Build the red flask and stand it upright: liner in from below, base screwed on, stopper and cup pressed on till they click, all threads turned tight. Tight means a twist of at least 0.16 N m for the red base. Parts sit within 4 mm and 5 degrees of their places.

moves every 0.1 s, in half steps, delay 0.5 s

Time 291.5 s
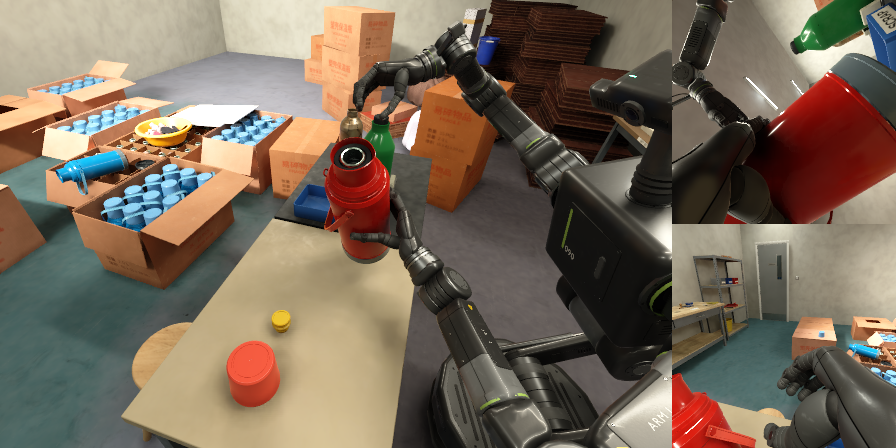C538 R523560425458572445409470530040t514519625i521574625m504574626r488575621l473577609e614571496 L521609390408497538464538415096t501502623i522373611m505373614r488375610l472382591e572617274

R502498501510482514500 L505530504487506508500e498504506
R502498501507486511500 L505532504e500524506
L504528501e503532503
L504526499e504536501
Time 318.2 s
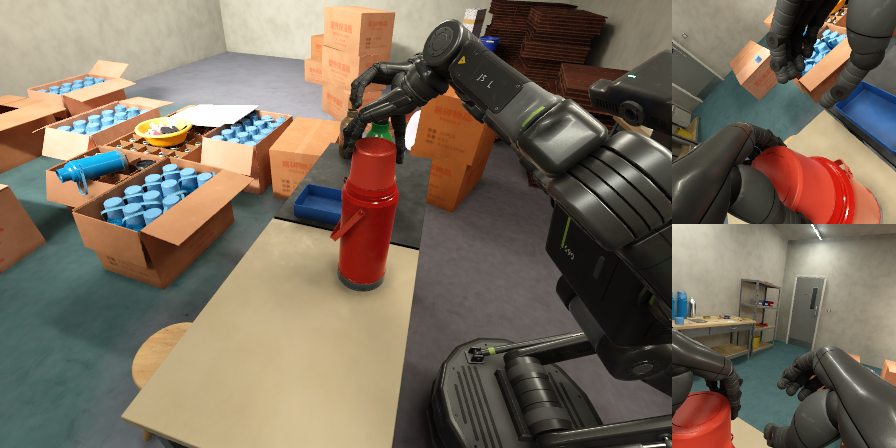C538 R522561428458571444412453506040t514519625i521574625m504574626r488575621l473577609e617576498 L525575402499600499591500459082t517501626i522406627m503402625r487406622l472408608e577546321

L546456453i500486493
L549466451i500490494
L539476463l500499499
L522488480e510488482
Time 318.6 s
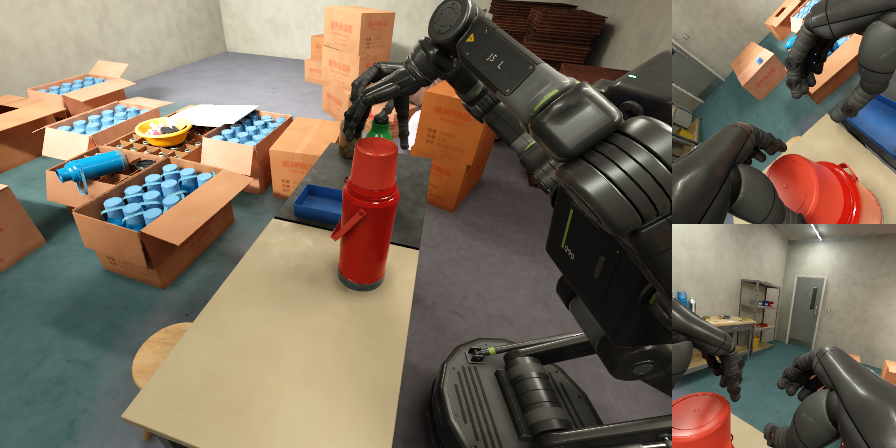C538 R523561428458571444412453506040t514519625i521574625m504574626r488575621l473577609e617577499 L525565402499600499591500459094t516507625i522401626m503395625r487398621l473402606e580542324

Li501496497
Li501496497
Lt500501500i501496497
Li500496497
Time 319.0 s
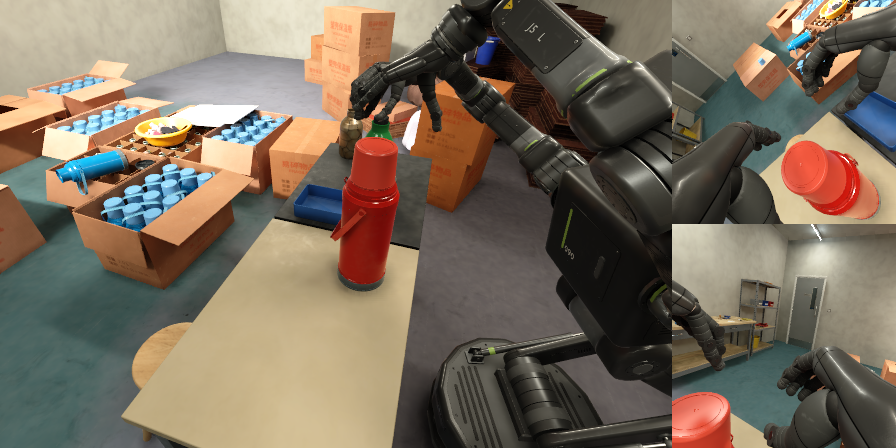C538 R523561427458571444412453506040t514519625i521574625m504574626r488575621l473577609e617576498 L533555394499600499591500459096t515522618i521386621m504383619r488383616l472386596e584538317

Li500496497
Li500496497
Li500496497
Li500496497
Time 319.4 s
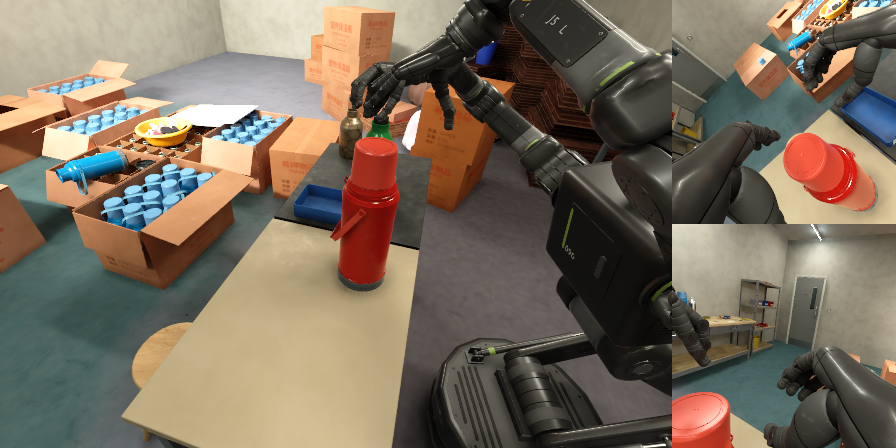C538 R523561428458571444412453506040t514519625i521574625m504574626r488575621l473577609e617576499 L536554392499600499591500459096t515522618i521385620m504383619r488383615l472388596e585536314

Li500496497
hold
hold
hold
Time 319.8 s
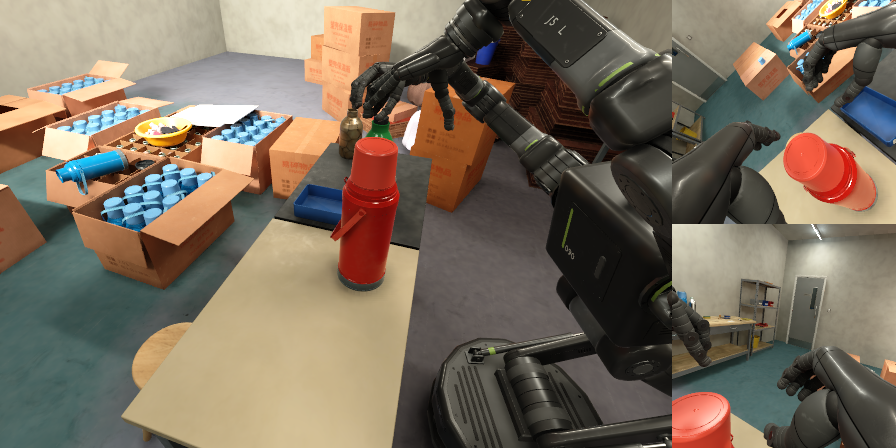C538 R523561428458571444412453506040t514519625i521574625m504574626r488575621l473577609e617576498 L536554392499600499591500459096t515523618i521385620m504383619r488383615l472388596e585536314

hold
hold
hold
hold
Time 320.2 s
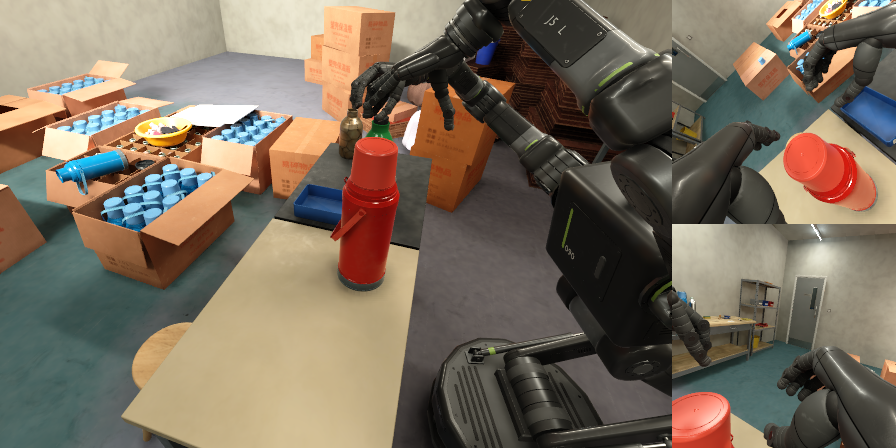C538 R523561428458571444412453506040t514519625i521574625m504574626r488575621l473577609e617576499 L536554392499600499591500459096t515523618i521385620m504383619r488383615l472387596e585536314

hold
hold
hold
hold
hold
hold
hold
hold
hold
hold
hold
hold
hold
hold
hold
hold
hold
hold
hold
hold
hold
hold
hold
hold
hold
hold
hold
hold
hold
hold
hold
hold
hold
hold
hold
hold
hold
hold
hold
hold
hold
hold
hold
hold
hold
Li500497497
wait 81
Li501498498
Li501498498
Li500497498
hold
Li500496497
done
